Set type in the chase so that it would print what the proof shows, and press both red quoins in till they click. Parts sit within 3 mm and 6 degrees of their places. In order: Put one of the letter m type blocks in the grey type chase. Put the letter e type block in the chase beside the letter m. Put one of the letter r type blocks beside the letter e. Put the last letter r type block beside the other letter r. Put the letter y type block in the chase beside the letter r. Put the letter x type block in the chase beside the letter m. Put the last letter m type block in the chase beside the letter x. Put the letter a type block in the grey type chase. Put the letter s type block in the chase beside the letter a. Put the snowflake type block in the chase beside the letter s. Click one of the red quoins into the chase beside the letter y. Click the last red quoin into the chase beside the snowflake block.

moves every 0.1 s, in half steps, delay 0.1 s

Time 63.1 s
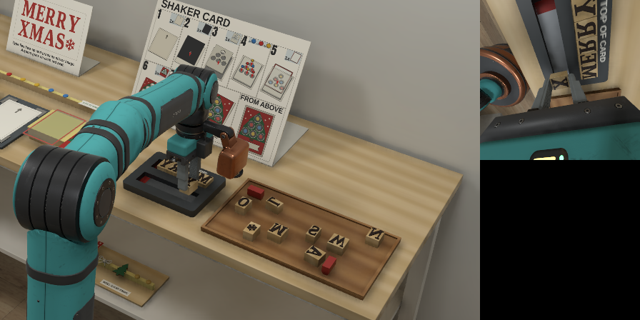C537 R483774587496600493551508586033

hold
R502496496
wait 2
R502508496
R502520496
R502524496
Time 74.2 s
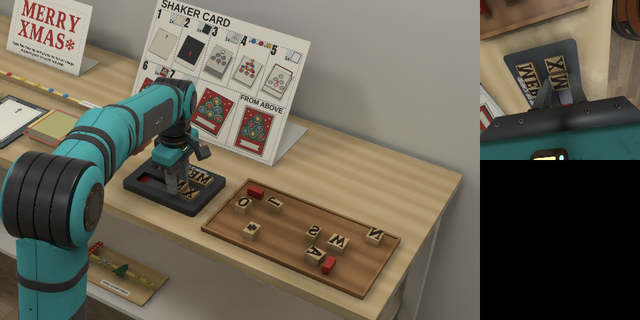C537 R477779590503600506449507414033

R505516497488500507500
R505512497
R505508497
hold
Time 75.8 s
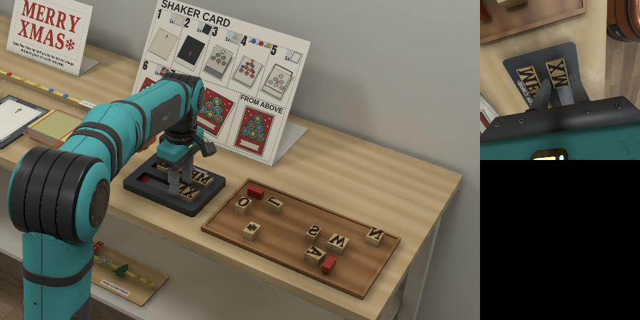C537 R479777590500600500448500415038

R582458442500558500500
R614472422500578500500
R634486408500592500500
R646494397500600500500
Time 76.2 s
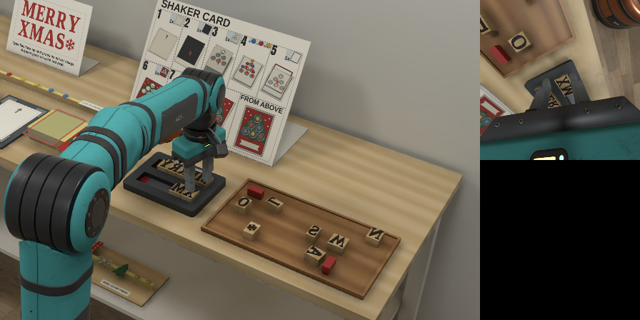C537 R494771580499600500421500438038

R650496394498606499500
R652496393498608499500
R654498391499608497500
R655498392499608498500
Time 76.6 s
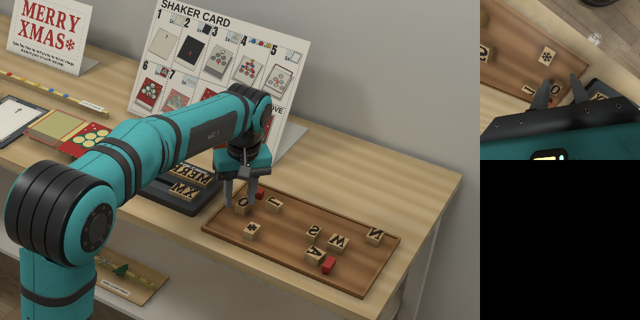C537 R516770565499600500401499489038

R653502393498606498500
R647508396500602498500
R633516409500592498500
R609522425499576498500
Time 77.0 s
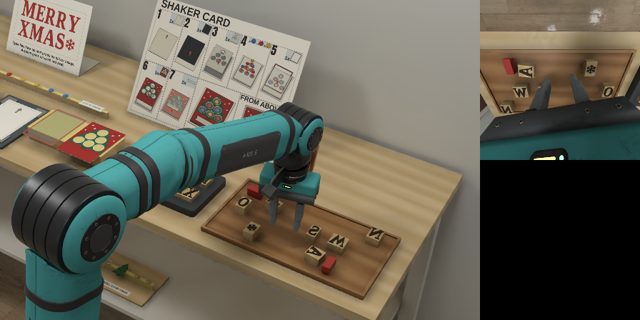C537 R539771549499600501409499541038

R576522446499554498500
R547516466499532498500
R524510481499516498500
hold
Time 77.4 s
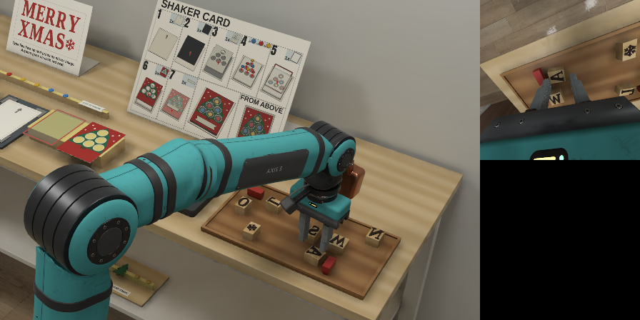C537 R549774543499600501421499561038

hold
R499498498
hold
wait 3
R496498501
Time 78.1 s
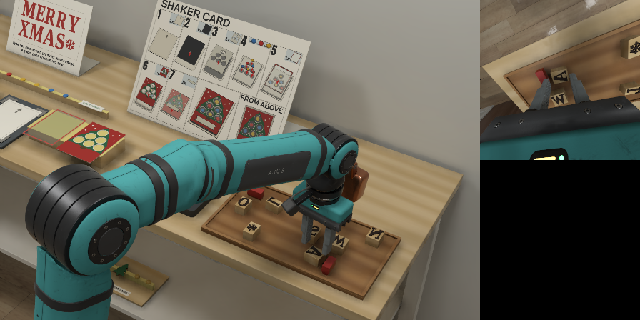C537 R549775542500600500422500562038

hold
hold
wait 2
R499506498500500500472
R499516498
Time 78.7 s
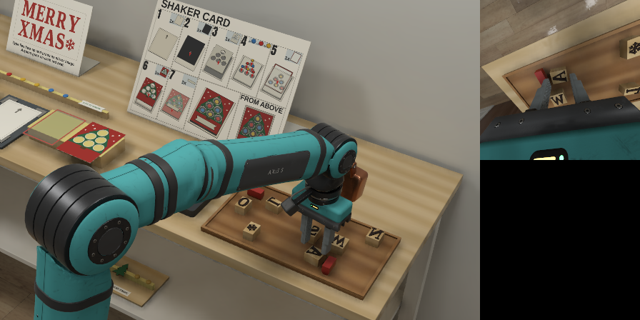C537 R549775542500600500422500562038

R500522500
R500520500
R498512501
R494506502
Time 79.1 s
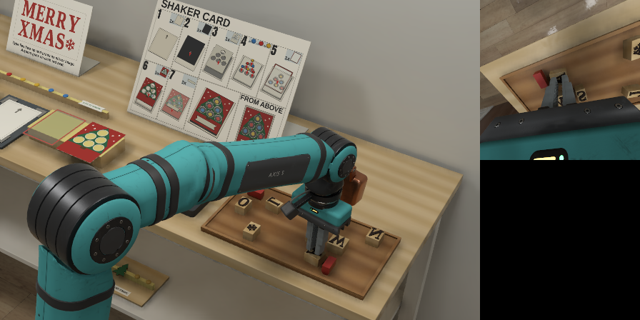C537 R549778542500600500422499562010

R491500505
R489500506
R491496505
R494492502500500500530
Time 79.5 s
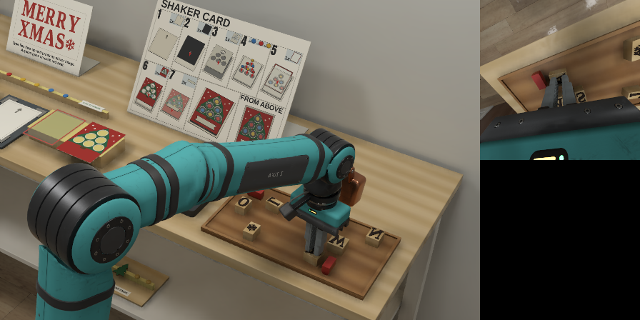C537 R548778543500600500422500562010

R497488500
R499484498
R499486498
hold
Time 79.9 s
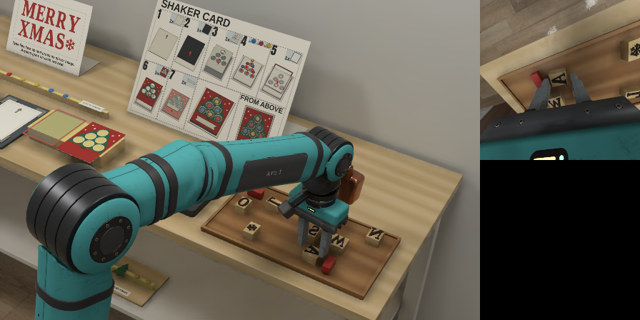C537 R548777543500600500422500562040

R499494498
hold
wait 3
R499500498
R500504497
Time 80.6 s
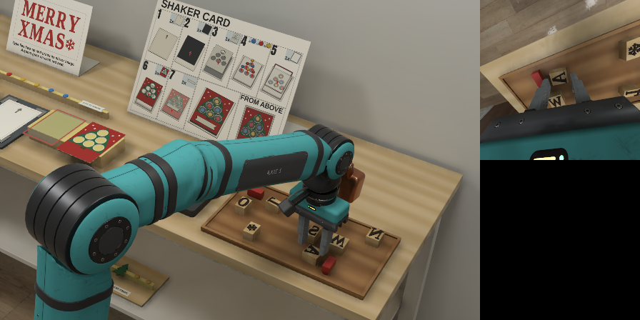C537 R548776543500600500422500562040

R500512497
R500520497
R499520498
R500518500
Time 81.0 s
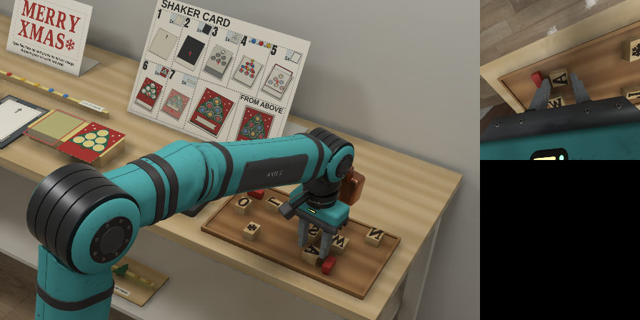C537 R548779543500600500422500562040

hold
hold
hold
R499498498500500500484
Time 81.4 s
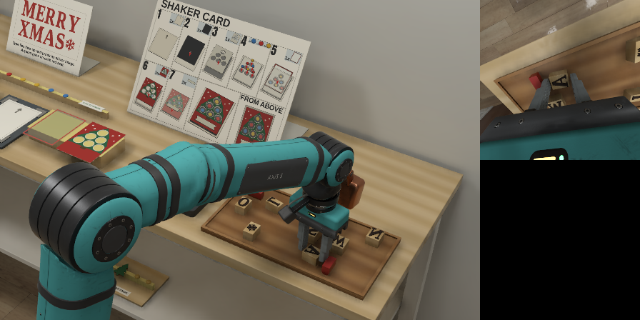C537 R548780543500600500422500562040

hold
hold
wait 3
R499486498
R497472500
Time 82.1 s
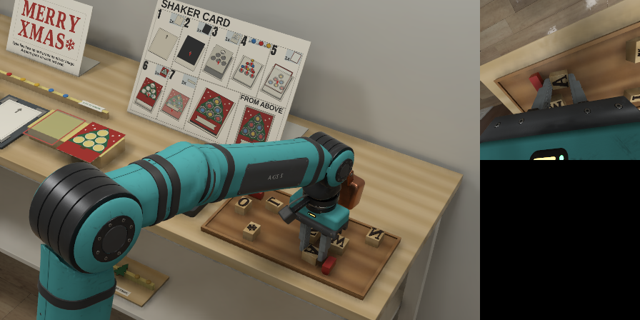C537 R548780543500600500422500562033

R496450501500498500500
R488436504499494498500
R472434517500482497500
R448444531499468498500
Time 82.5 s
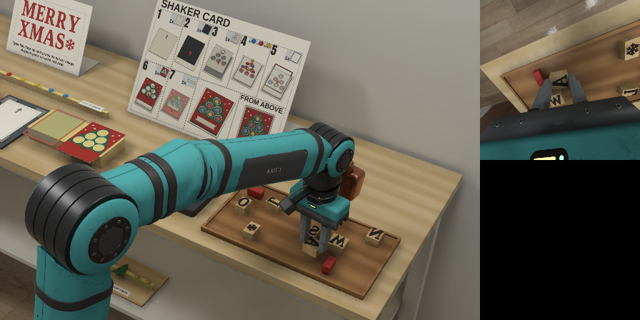C537 R547773544500600500420500560033

R417460552500448497500
R389478571499432498500
R367490586498418497500
R357496595498410496500
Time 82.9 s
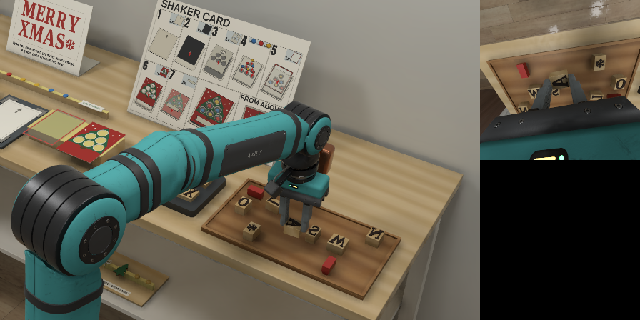C537 R533768553502600499406502533033

R352496597501406497500
R350496599502404498500
R347498599502404498500
R347498599502404498500
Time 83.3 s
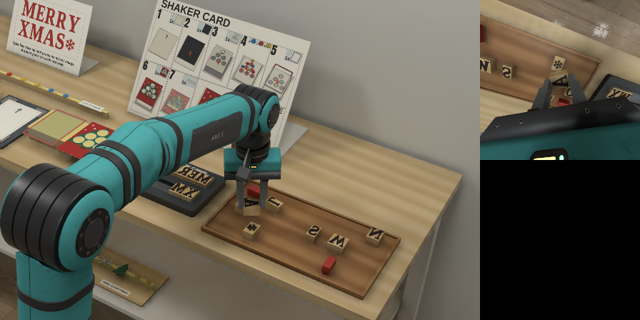C537 R514768566504600500401504491033

R347498599502404498500
R348500600502406499500
R352508597503408499500
R359518591504412498500
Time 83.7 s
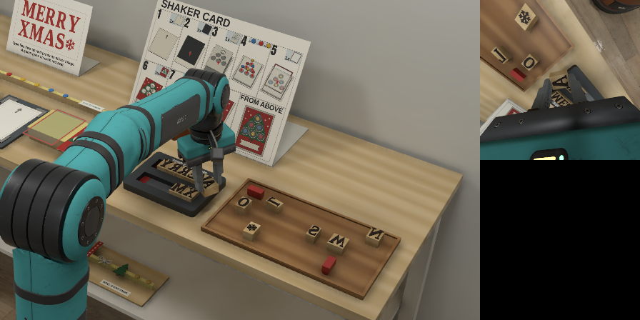C537 R491768581505600503417506445033

R379526577503424500500
R405528562503440500500
R439524539503462500500
R466516522503478500500
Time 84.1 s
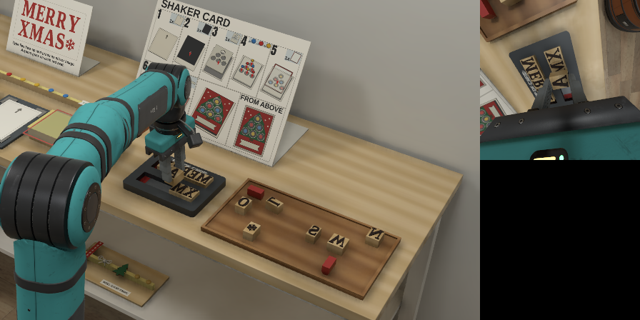C537 R472773594505600506446507416033

R484508508
hold
R497500499
hold
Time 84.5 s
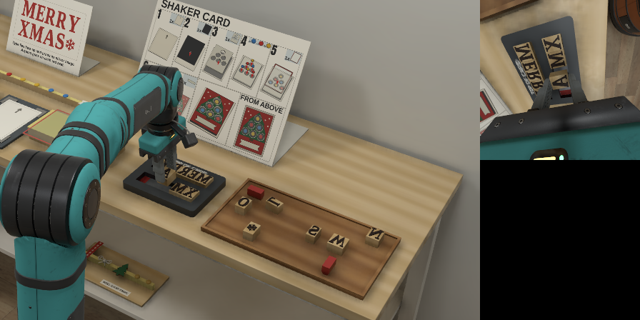C537 R470774595504600507450508414033

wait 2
R501496497
R502496496
R504494495
hold
R502496496
hold
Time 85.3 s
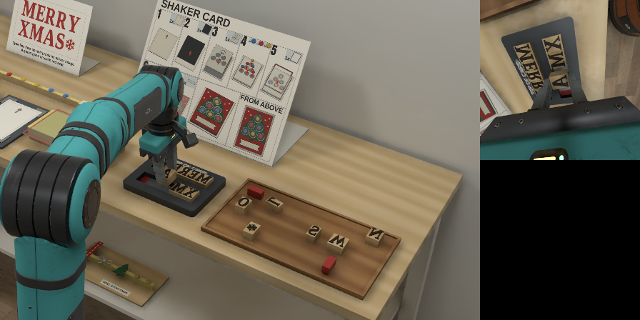C537 R471774595504600507450508414033

hold
R499510498
R499520498
R499524498
R501520497
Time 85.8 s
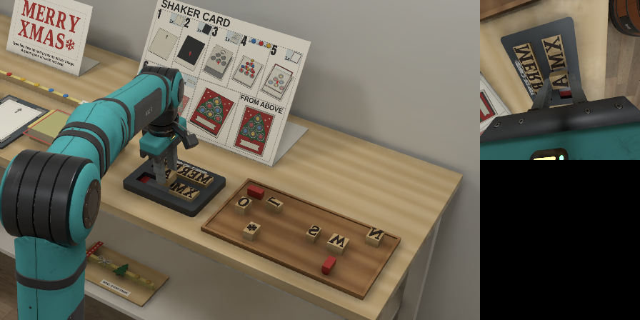C537 R471775595504600507450508414033

R500514496
R499510494498500501500
R501510495493500504500
R502510496490500506500
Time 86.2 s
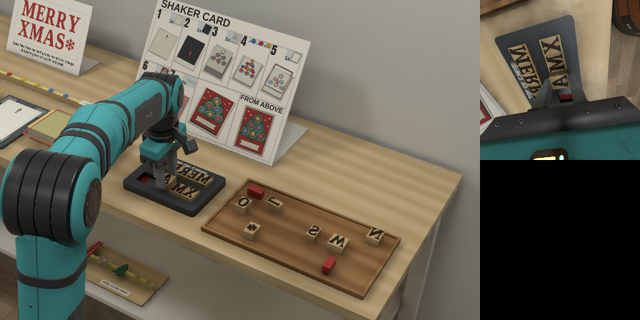C537 R471778594504600507450508414033

R503514498488500507500
R505514497490500506500
R505510497
R505506497
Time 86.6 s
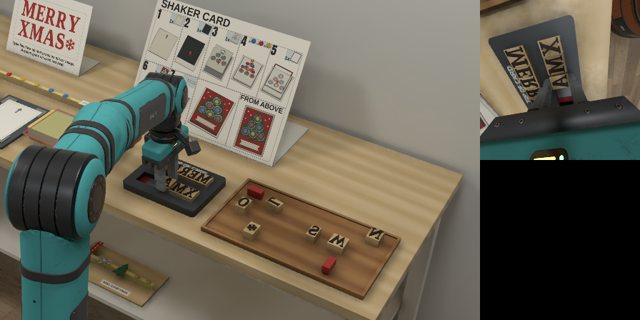C537 R471780594501600501450501414033

hold
R502500496
hold
hold
R502500496500500500514
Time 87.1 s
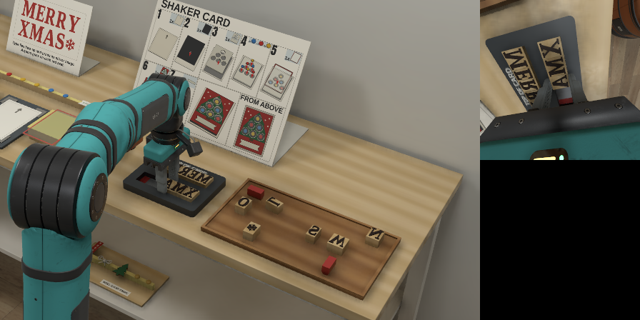C537 R471781594500600500450500414033

R502500496500500500512
hold
hold
R499490498
R499480498
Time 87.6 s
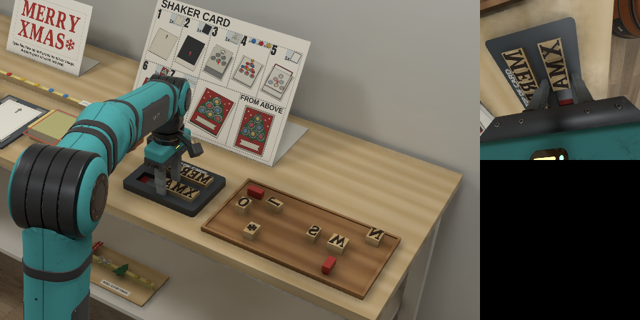C537 R472781594500600500450500414045

R502464496
R510450494
R530442485
R557446471
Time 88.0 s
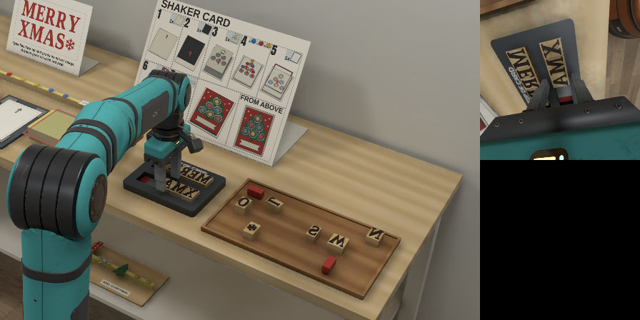C537 R472777594500600500450500414045

R592456456
R624472442
R649486430
R661494423
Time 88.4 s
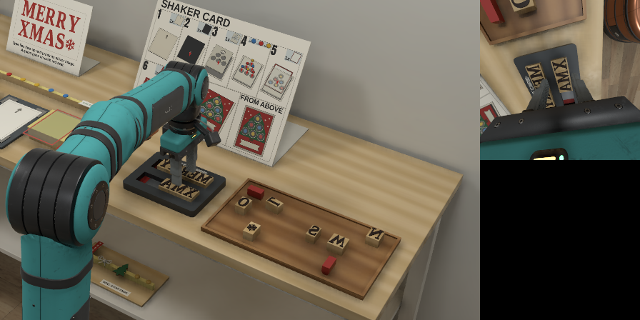C537 R486771588500600501450500414045

R666496420
R668496419
R670498418
R670498418
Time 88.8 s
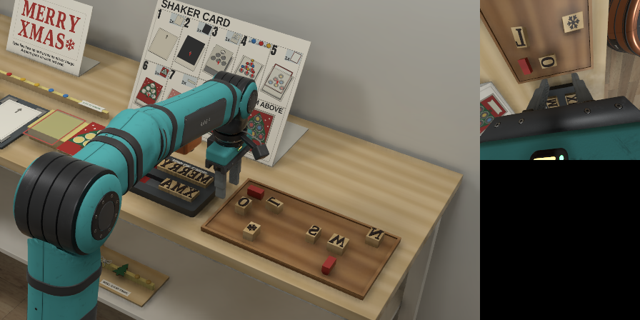C537 R507770578499600501450500413045

R668502419
R663508422
R645516432
R619522442
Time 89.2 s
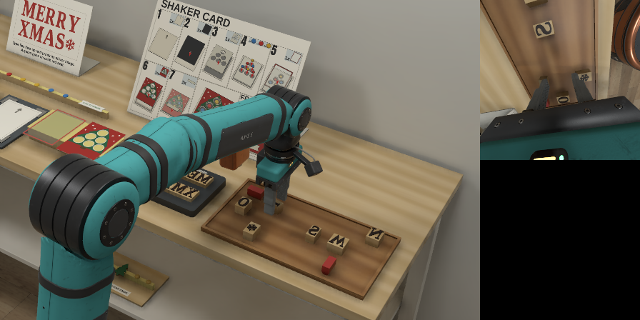C537 R535771565499600501450500413045

R585522460
R552516474
hold
R510504494
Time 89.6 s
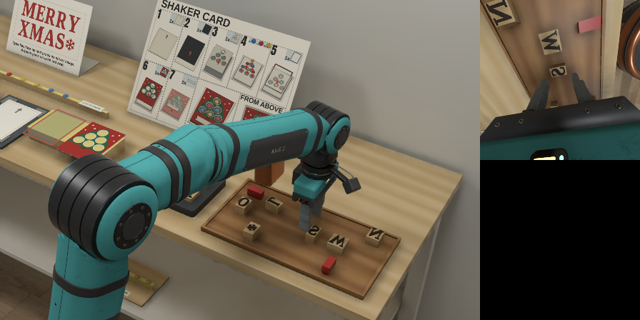C537 R548774559499600501450500413045

R502500496499502498500
hold
hold
hold
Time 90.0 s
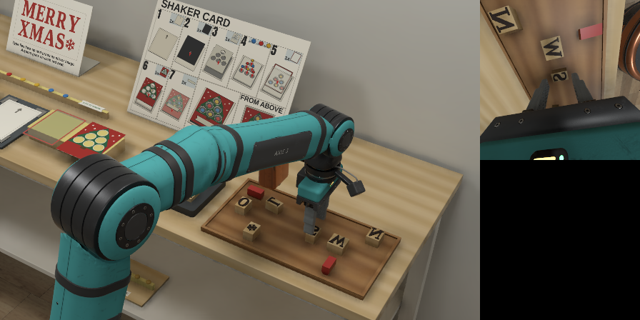C537 R549775558500600500449500414045

hold
hold
R498498501
R497500502
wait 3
